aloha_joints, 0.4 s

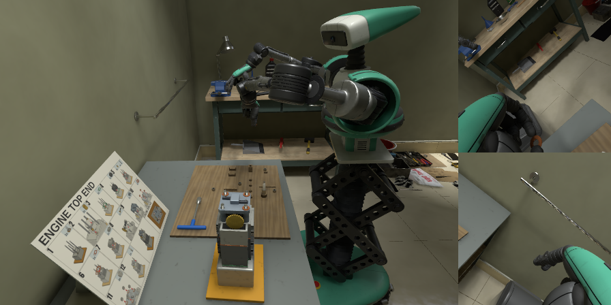R joints 92 68 -67 113 77 -78 35, 508 -245 321, 0 1 -100, 98 17 1, 96, tips 15 -13 123, 23 104 125, 6 106 125, -10 40 66, -22 39 59. L joints 121 38 -114 111 127 -44 -33, 403 -8 231, -1 0 -100, -2 100 0, 5, tips 18 -32 107, 18 -60 108, 7 -44 62, -10 -42 57, -22 -42 51. Torso joints 278. Base. Camera 265 1081 646, 21 -87 -44, -98 -21 -4
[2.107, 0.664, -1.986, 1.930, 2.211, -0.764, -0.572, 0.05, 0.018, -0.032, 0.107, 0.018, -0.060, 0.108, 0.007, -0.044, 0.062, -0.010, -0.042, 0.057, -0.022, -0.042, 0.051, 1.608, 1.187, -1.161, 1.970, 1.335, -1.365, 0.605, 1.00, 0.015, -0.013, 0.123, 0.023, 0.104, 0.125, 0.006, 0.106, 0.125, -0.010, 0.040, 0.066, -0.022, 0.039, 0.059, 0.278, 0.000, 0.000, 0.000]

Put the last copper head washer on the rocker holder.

[2.232, 0.812, -1.940, 1.948, 2.294, -0.927, -0.562, 0.00, 0.018, -0.038, 0.104, 0.019, -0.053, 0.105, 0.007, -0.044, 0.062, -0.011, -0.042, 0.056, -0.021, -0.041, 0.051, 1.608, 1.184, -1.163, 1.970, 1.333, -1.366, 0.608, 1.00, 0.015, -0.012, 0.123, 0.023, 0.106, 0.125, 0.006, 0.106, 0.125, -0.010, 0.040, 0.066, -0.021, 0.039, 0.059, 0.278, 0.000, 0.000, 0.000]
